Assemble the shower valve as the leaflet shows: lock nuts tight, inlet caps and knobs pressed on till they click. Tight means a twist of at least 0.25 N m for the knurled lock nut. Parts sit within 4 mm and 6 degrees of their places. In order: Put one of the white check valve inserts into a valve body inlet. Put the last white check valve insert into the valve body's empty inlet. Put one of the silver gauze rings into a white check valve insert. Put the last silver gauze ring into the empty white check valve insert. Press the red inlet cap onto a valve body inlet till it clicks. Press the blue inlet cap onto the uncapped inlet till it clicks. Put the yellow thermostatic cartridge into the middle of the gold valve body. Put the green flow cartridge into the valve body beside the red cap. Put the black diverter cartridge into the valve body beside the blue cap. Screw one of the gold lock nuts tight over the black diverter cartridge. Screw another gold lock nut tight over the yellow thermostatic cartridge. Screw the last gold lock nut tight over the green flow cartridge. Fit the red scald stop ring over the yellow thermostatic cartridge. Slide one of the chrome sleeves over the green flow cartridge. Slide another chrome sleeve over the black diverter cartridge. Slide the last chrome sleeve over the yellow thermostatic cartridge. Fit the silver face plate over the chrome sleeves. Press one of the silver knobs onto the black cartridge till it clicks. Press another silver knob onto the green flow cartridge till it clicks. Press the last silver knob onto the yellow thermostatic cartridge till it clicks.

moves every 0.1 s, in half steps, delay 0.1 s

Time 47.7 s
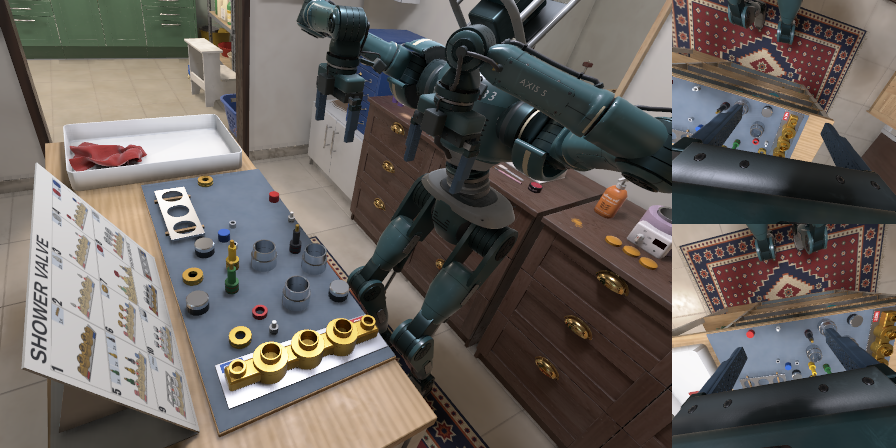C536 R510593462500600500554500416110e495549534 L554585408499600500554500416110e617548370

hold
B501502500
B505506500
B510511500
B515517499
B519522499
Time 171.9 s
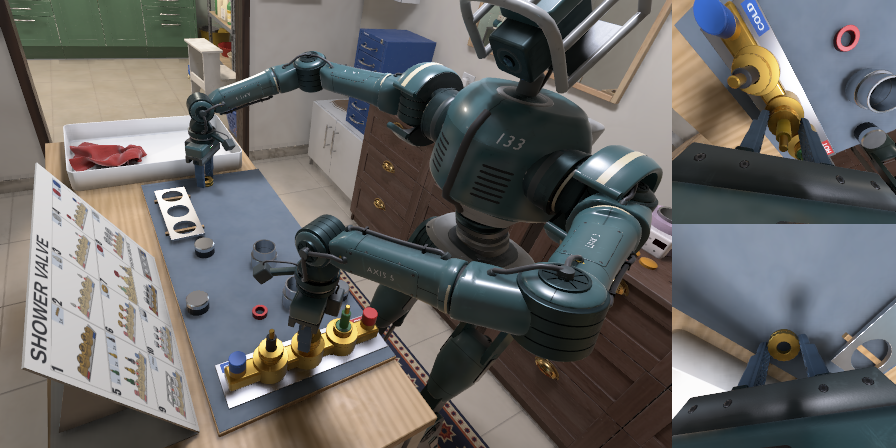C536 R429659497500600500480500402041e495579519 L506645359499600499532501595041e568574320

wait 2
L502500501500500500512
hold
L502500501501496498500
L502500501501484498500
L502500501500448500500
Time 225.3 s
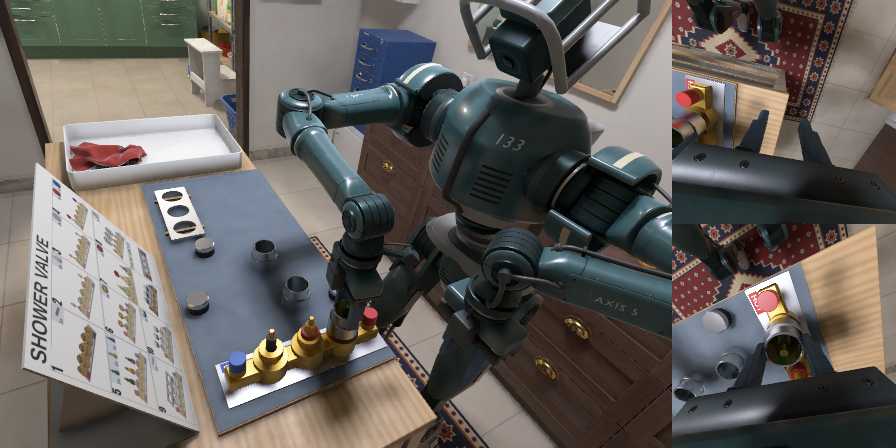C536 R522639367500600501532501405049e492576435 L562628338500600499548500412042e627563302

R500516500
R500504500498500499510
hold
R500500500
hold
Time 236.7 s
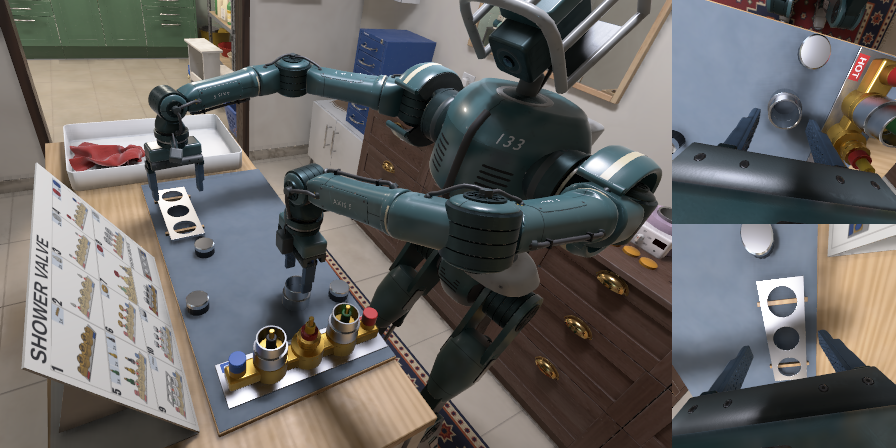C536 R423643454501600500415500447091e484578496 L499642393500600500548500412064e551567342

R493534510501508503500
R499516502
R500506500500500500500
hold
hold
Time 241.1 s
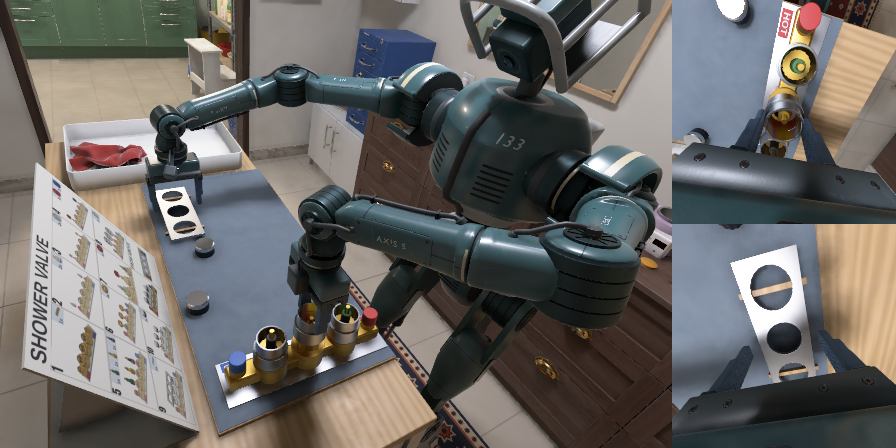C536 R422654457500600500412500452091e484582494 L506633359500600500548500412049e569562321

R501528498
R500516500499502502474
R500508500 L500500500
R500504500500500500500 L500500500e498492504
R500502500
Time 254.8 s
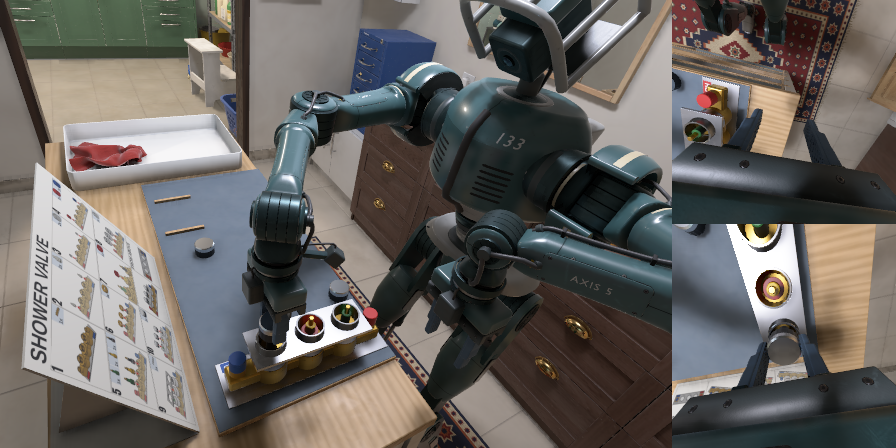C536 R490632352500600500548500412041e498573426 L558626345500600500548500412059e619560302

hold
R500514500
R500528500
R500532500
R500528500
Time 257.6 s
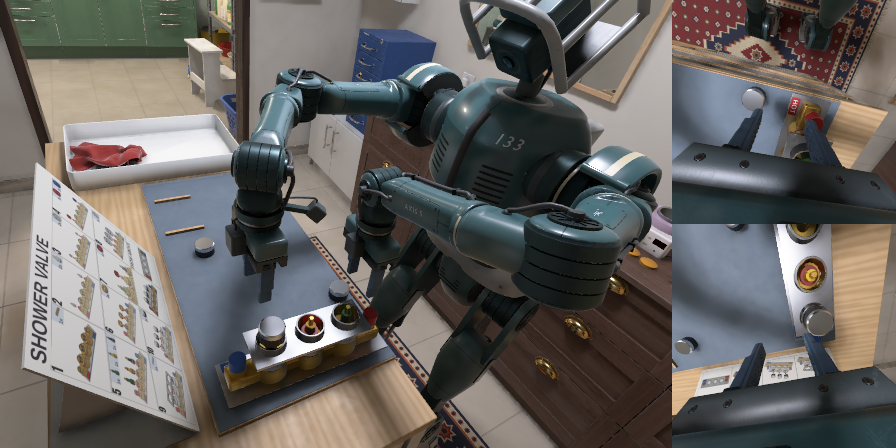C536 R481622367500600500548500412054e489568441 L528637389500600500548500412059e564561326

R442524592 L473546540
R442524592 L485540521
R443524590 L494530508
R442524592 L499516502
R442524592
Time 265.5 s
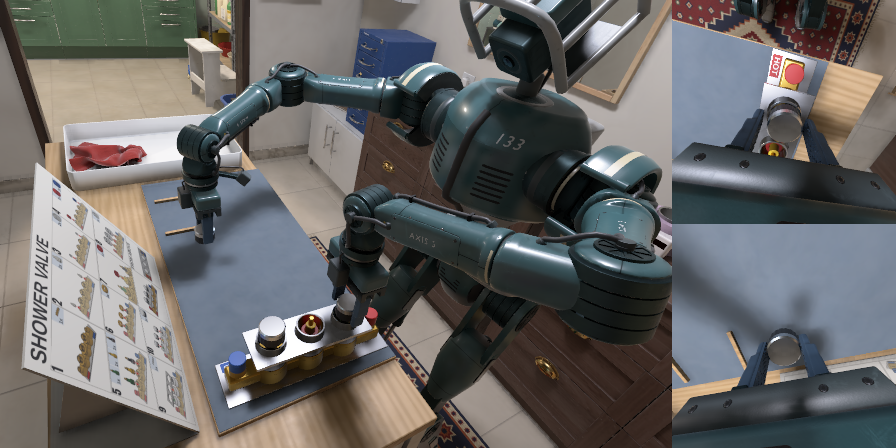C536 R447644423500600500548500412041e482578488 L521634367499600500548500412055e574562316

R561462437 L510436494e517464497
R571476428 L518438487501500498515e527464491
R573482423 L532452476
R573482423 L546468467
R574484421 L563484456
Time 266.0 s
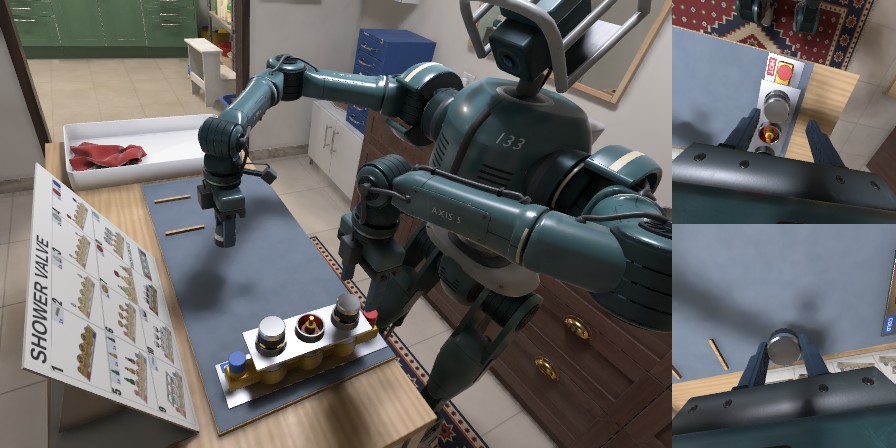C536 R464634404500600500548500412041e481573475 L527619363500600500548500412070e584554312

R576484422 L577498447
R576484422 L586508438
R573482423500500500500 L591510437e612516465
R573482423 L593510437e619520474
R573484423 L587510439e619526482
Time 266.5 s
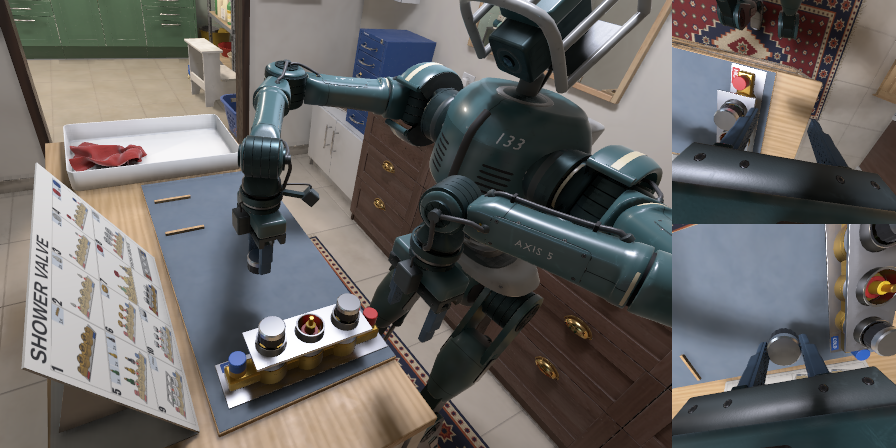C536 R484629383500600500548500412041e484571455 L548619348499600500548500412070e612558302

R573486423 L571508449
R572486425 L552506464
R564494432 L527502482
R553504444
R533512465 L498500499
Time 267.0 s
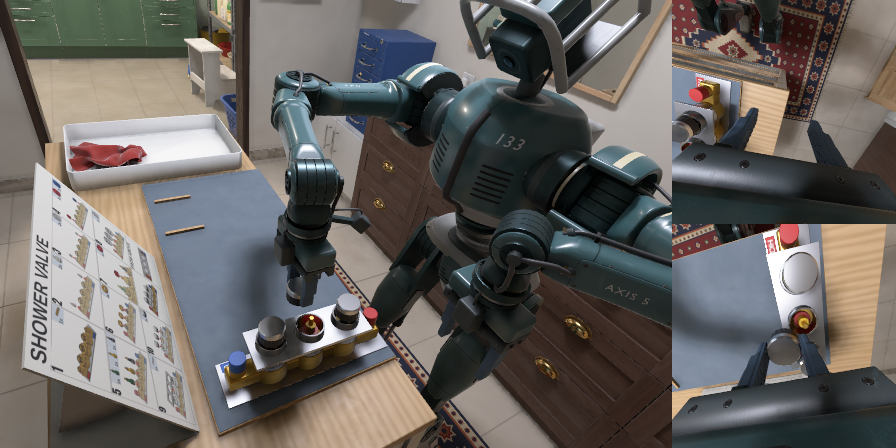C536 R503626363500600500548501412041e492570436 L562621338500600500548500412070e628563302

R515516483
R505512496 L500500500
hold
R500500500
hold
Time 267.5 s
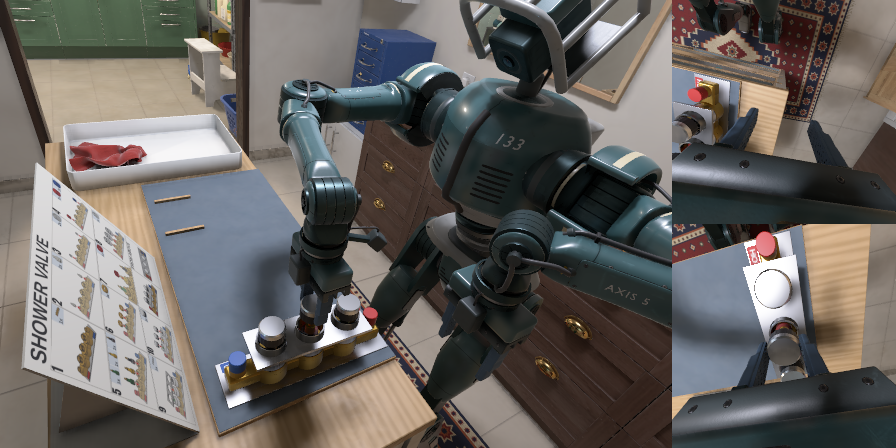C536 R506629360500600500548500412041e493571433 L562621338500600500548500412070e628563302

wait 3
R501504498
R501508498
R501512498
R500514500
R500510500
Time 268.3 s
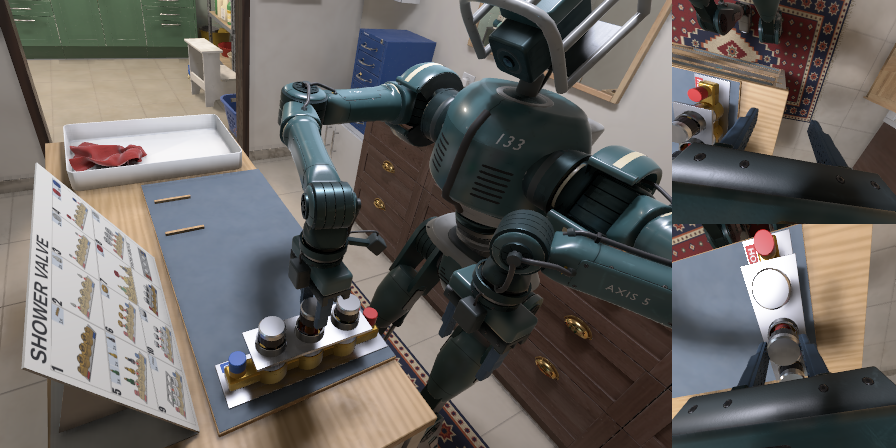C536 R506631360500600500548500412041e493572433 L562621338500600500548500412070e628563302

hold
hold
R500516500
R500530500
R500532500
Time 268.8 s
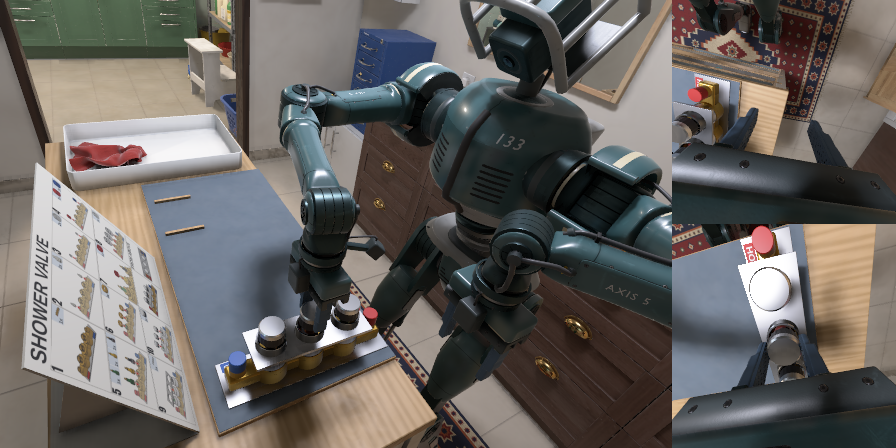C536 R506634360500600500548500412041e493573433 L562621338500600500548500412070e628563302

R500528500
R500528500
R500526500
R500512500
R500502500
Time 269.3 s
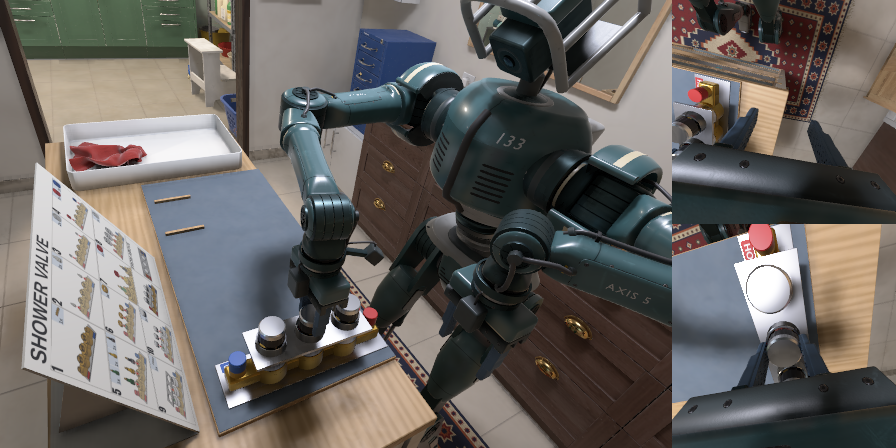C536 R506636360499600500548500412041e493575433 L562621338500600500548500412070e628563302

R500496500
R500492500
hold
hold
R500496500500500500514
R500498500
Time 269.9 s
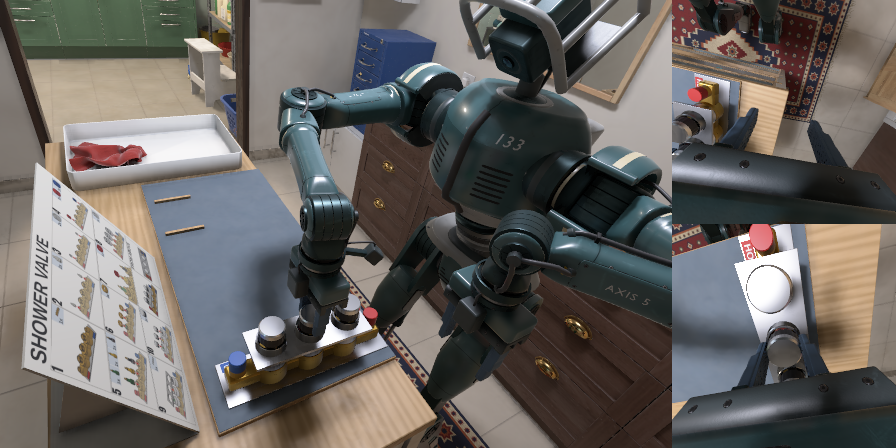C536 R506636360500600500548500412041e493575433 L562621338500600500548500412070e628563302

R500500500
R502500501
R501478503
R498452504
R492442512
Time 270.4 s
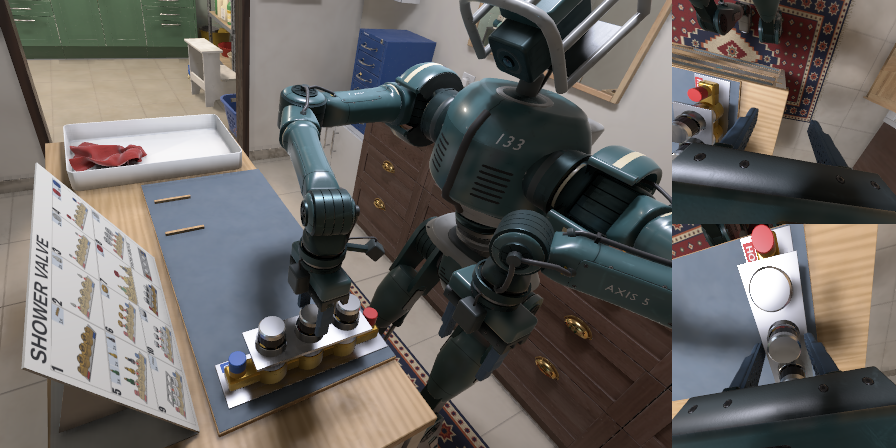C536 R506630360499600500548500412055e493572434 L562621338500600500548500412070e628563302

R486446522501500498514
R476458537
R468472549
R458488564
R450500576
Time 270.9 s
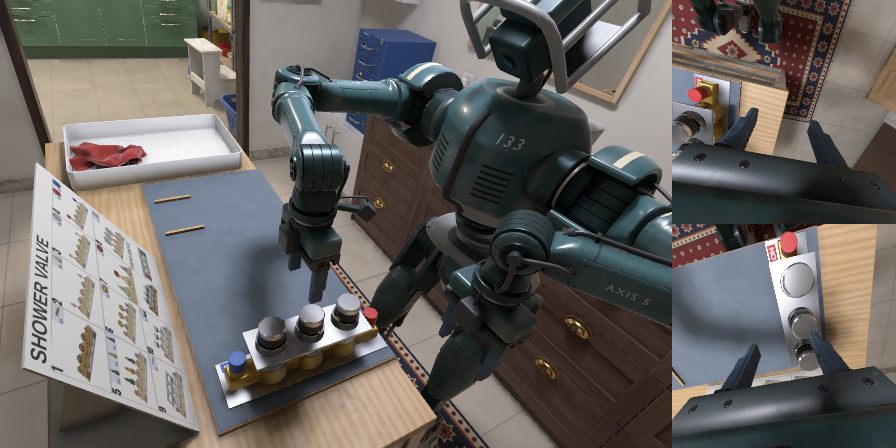C536 R500621369500600500548500412069e489567441 L562621338500600500548500412070e628563302

R443506585e471496586
R440508591
R440508591
R444510588
R453508570
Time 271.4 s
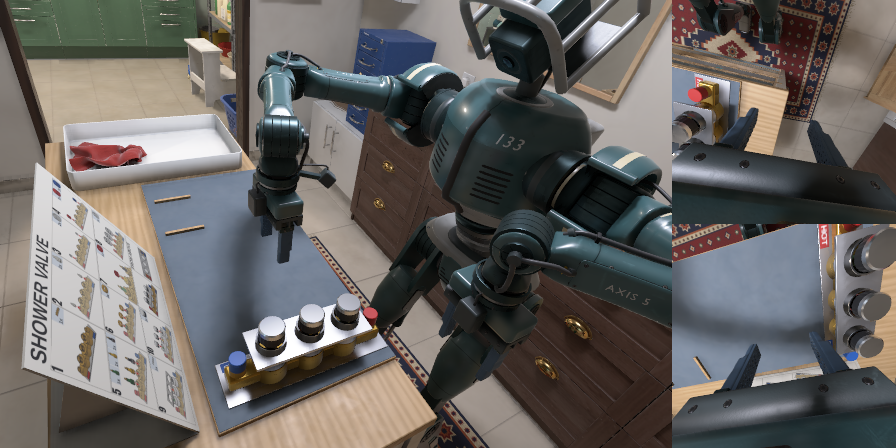C536 R485622392500600500548500412069e482567464 L562621338500600500548500412070e628563302

R468504549
R485502526
hold
hold
hold
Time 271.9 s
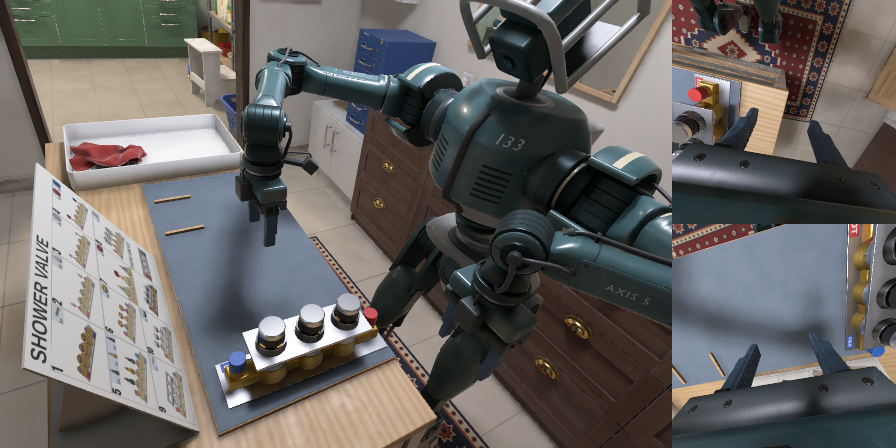C536 R479623401500600500548500412069e481569476 L562621338500600500548500412070e628563302

hold
hold
hold
hold
hold
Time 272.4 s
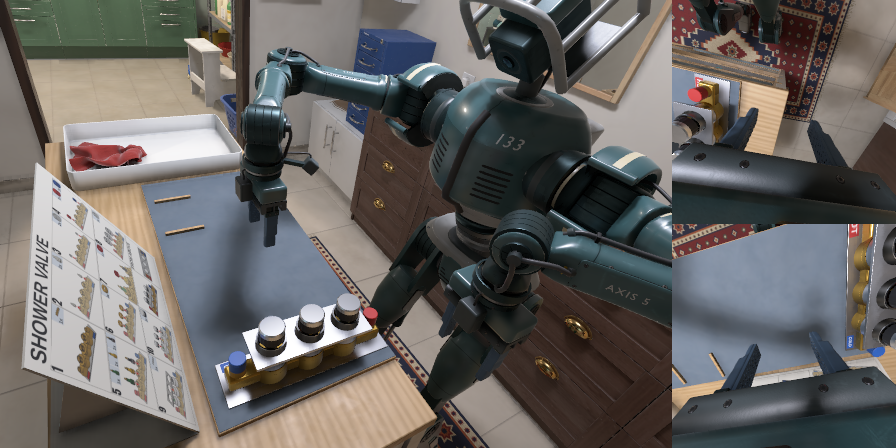C536 R479623401500600500548500412069e482569476 L562621338500600500548500412070e628563302

hold
hold
hold
hold
hold
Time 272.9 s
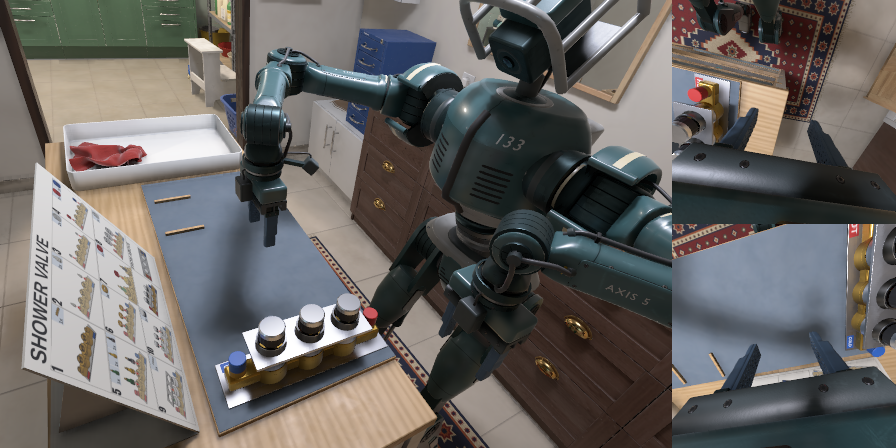C536 R479623401500600500548500412069e482569476 L562621338500600500548500412070e628563302

done
